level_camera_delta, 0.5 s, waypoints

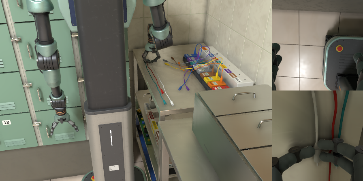R 75 758 1728, -8 99 7, -98 -7 -16, 5, tips 0 -13 129, 12 8 130, -12 10 131. L -462 1033 1362, -6 99 14, 99 3 16, 126, tips 0 75 145, 12 -74 147, -12 -74 147. Base. Camera 1641, -1 49 87, 100 3 0

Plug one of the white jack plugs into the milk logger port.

R500502500500500500495t500509496i500495497m500493496 L500500500 B500500500
